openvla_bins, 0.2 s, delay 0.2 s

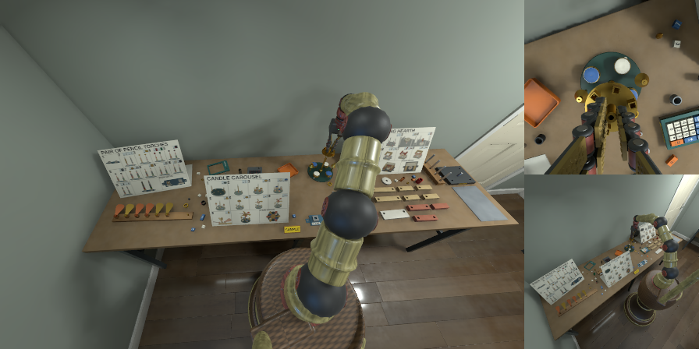R 396 -155 1014, 0 61 79, 98 16 -13, 12. Base. Camera 938, 0 -61 -79

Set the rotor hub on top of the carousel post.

129 130 131 128 128 128 14 128 128 128
